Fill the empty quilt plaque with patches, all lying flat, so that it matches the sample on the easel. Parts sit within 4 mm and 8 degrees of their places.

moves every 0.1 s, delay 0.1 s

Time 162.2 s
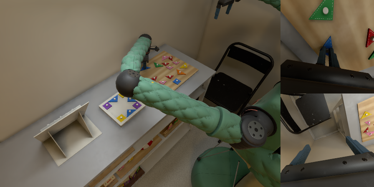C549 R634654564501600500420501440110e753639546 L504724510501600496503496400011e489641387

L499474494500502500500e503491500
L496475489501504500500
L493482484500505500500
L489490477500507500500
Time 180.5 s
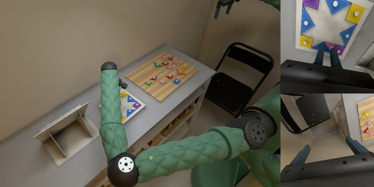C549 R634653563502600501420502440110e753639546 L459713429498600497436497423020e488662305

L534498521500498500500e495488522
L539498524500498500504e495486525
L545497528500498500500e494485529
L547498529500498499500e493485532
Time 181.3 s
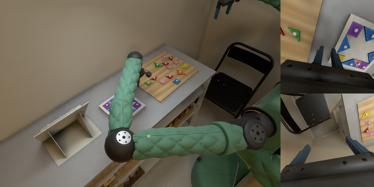C549 R634654563502600500420502440110e752640546 L492713451498600497440496420024e484652323

L547498529501498499503e497483542
L546499528500498499500e499485544
L546498530500498500500e500484547
L547499530500498500497e502485549
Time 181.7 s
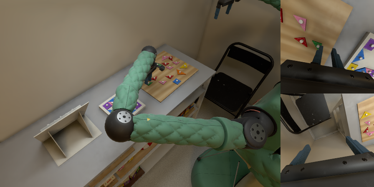C549 R634653563502600500420502440110e753639546 L511713463498600497443496418027e483645338

L547498530501498500500e503485550
L546498529501498500500e505486550
L543498527501498500500e506487548
L541499525500498499500e507490547
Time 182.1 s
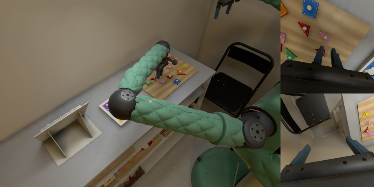C549 R634653564501600500420501440110e753639546 L530713476498600497445496416024e485638357

L535499521e507493540
L529500517e507495534
L522504513501499500500
L516508509
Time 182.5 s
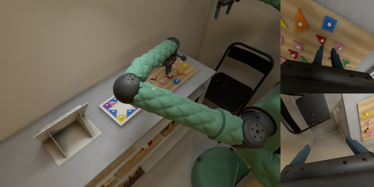C549 R634654564501600500420501440110e753640546 L544714484499600497447496416024e488633372

L510513505
L505515502
L502514500
L500510499
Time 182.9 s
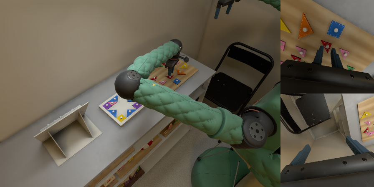C549 R634653564501600500420501440110e753640546 L548719487498600497447497415024e489634378

L500509498
L500510498
L500508498
L500505499
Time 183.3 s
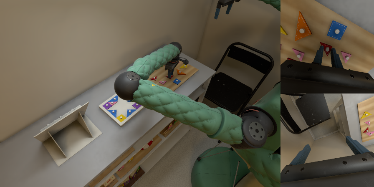C549 R634653564501600500420501440110e753640546 L548724487499600497447497415024e488637379

hold
hold
L500499498500500500496
hold
L499499499
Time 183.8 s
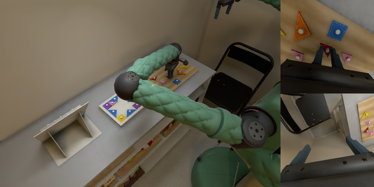C549 R634653564501600500420501440110e753640546 L548725487499600497447497415024e488637380

Le501499505
L500498499500500500496
hold
L500499499500500500496
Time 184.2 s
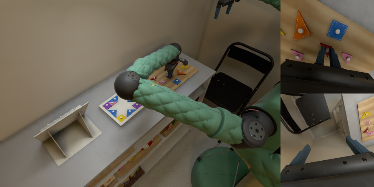C549 R634653564501600500420501440110e753639546 L547725487499600497447497415016e488636380

L500499499
L500499499500500500497
hold
hold
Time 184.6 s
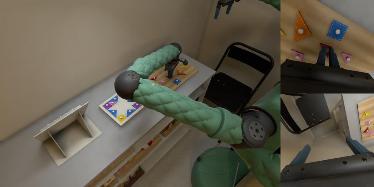C549 R634654564501600500420501440110e753639546 L548725487499600497447496415011e488636380

hold
hold
L500499498
L499500497
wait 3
L499494498
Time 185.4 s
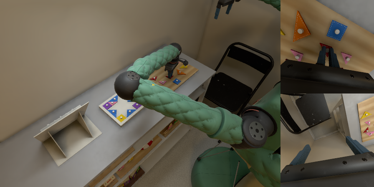C549 R634653564501600500420501440110e753639546 L547725486499600497447497415011e488636380

L499487498
L498480497
L496476495
L491477489
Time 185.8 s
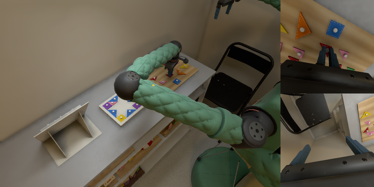C549 R634654564501600500420501440110e753639546 L547720486499600497447496415011e488635378

L484482483e497499479
L477490476e494504471
L471495472500501500500e492510465
L465498466e491514458
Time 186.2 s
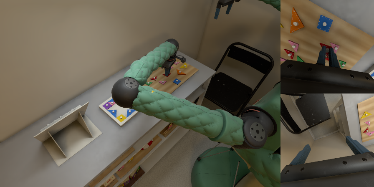C549 R634653564501600500420501440110e753640546 L540714479499600497447497415011e487634368

L461499462500501500500e492517453
L460499461500501500500e494518452
L460499462500502500500e496519454
L460499462e498520455
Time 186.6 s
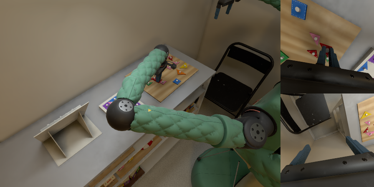C549 R634653563501600500420501440110e753639546 L523713463499600498445497416011e484640347

L461499462499501500500e500520457
L461499462499501500500e502521458
L459498462e503521458
L460498463500501501500e505521461
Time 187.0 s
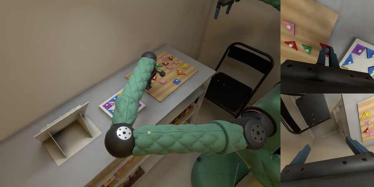C549 R634653563501600500420501440110e753640546 L507714448499600497444497417011e484649326

L461499462500501501500e506521463
L465500465e506520468
L470499469500501500500e506515474
L477503476499501500500
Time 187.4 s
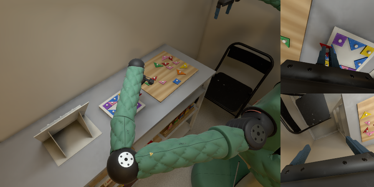C549 R634653563501600501420502440110e752640546 L491714433499600498443497418011e487659308

L482506482
L489510489
L495512494
L499511498
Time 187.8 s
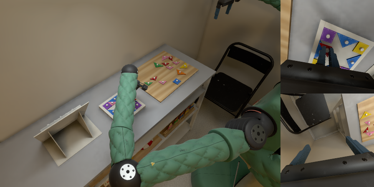C549 R634653563502600501420502440110e752640546 L484717427499600497442497419011e489664300

L501508499
hold
hold
hold
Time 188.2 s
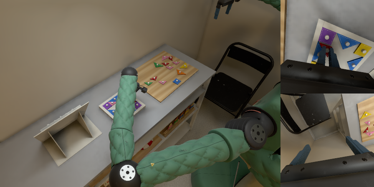C549 R634653563502600501420502440110e752640546 L484721426499600497442497418011e489665300

hold
hold
L502498501
L503498501
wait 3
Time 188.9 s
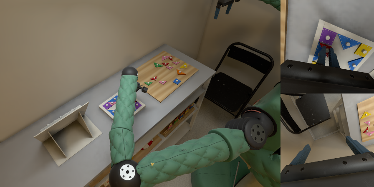C549 R634653563502600501420502440110e752640546 L484721427499600497442497418011e489665300

L501499500500501500500
L502501500
L502502500
L502502500
L501501500
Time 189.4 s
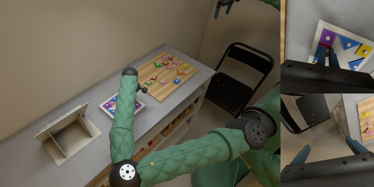C549 R634653563502600501420502440110e752640546 L485722427499600497441497419011e489665300

L501501500
L501500500
hold
hold
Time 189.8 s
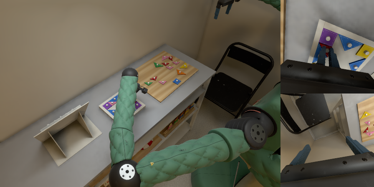C549 R634653563502600501420502440110e752640546 L485723427499600497442497419011e489665300

L502498500
hold
L503498500
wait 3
L502498499500500500508
hold
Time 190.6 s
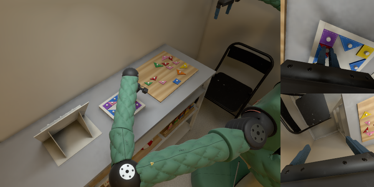C549 R634653563502600501420502440110e752640546 L485723427499600497441497419011e489665300

hold
hold
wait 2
L501494500
L501488501501500501500
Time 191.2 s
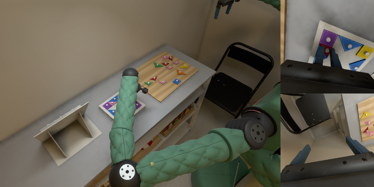C549 R634653563502600501420502440110e752640546 L485723427499600497441497419019e489665300

L502482502
L505479505500501500500
L510481513500502500500e495483519
L514485521500504500505
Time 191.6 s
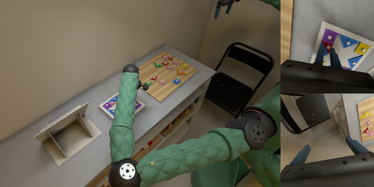C549 R634653563502600501420502440110e752640546 L486716428499600497441497419019e489664301

L521491530500505501500
L525496536500506500500
L528498541500507500497e491475550
L529498542500507500500e492475553
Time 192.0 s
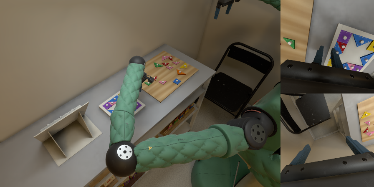C549 R634653563502600501420502440110e752640546 L495713442498600497435497424024e486656313

L530498543500507500500e494477554
L530498543500507500500e495481555
L529499543501507500500e497483556
L529498544501507500503e499484556
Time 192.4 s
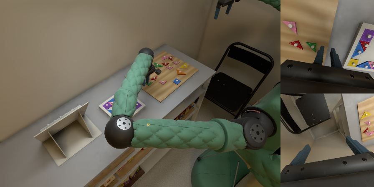C549 R634653563502600500420502440110e752640546 L506713459498600497428496431021e484647333

L528499542501506500500e501487555
L526499538501506500500e502491550
L522503531500505500500e502495544
L517508523500504500500e502499536
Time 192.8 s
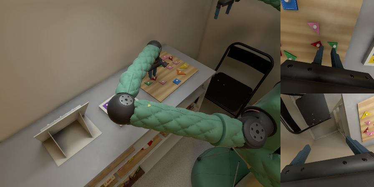C549 R634653564502600500420501440110e753640546 L517713477498600498422497438024e484641353

L510513514e500504525
L505515507501502500500e499507516
L502514501e498508510
L500510499e499507507
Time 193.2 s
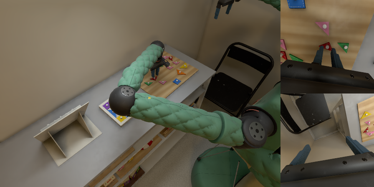C549 R634654564501600500420501440110e753639546 L521719482497600497420496441024e484641363

L500508499
L500510499
L500508499
L500505499
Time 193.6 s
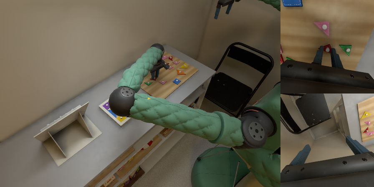C549 R634653564501600500420501440110e753640546 L521724482497600498419497441024e484643364

hold
hold
L500499499500500500496
L500499499
hold
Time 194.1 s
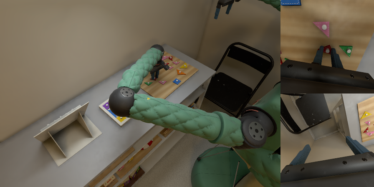C549 R634653563501600500420501440110e753640546 L521725482497600498419497441024e484643364

L501498499500500500496
hold
L500498499500500500496
L500499499
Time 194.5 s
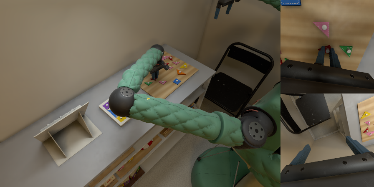C549 R634653564501600500420501440110e753640546 L521725482497600498419496441016e484643364

L500499499501500500497
hold
hold
L500499499500500500497
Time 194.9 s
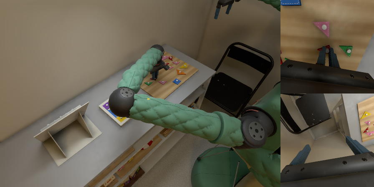C549 R634653564501600500420501440110e753640546 L521725482497600498419497441011e484643364

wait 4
L499500498
hold
hold
hold
L500494499
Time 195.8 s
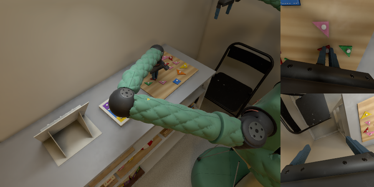C549 R634653564501600500420501440110e753640546 L521725482497600498419497441010e484644363

L500487498
L499478498500499500500e502492502
L498474496499498500500e503490500
L494476493500496500500e502493496
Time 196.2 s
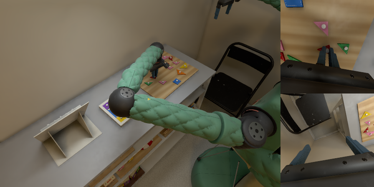C549 R634653564501600500420501440110e753640546 L520719482498600498420497440010e484642362

L489482490500493500500
L483489485500490500500
L478496481500487500500
L473499476500484500500
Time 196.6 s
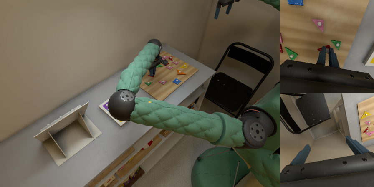C549 R634653564501600500420501440110e753640546 L515713477498600497427497432010e484640357

L471499474500483500500e498507475
L469498473500482500500e499506474
L468498473500481500500e499508474
L468499473500481500500e499510475
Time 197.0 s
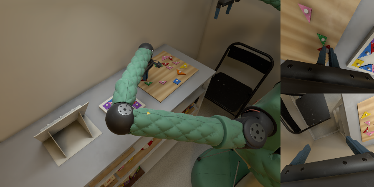C549 R634653563501600500420501440110e753639546 L503713467499600497446497416010e484643344

L468499473499481500500e500510476
L468499473499481500500e501510478
L469499474500481500500e501510479
L468498473500480501500e501510478
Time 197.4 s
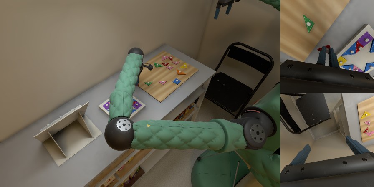C549 R634653563502600500420501440110e753640546 L489713456500600497471497404010e484647332

L469499473500481501500e501509480
L470499474500482500500e502510482
L471498475500482500500e502509484
L474498478499484500500e502508487
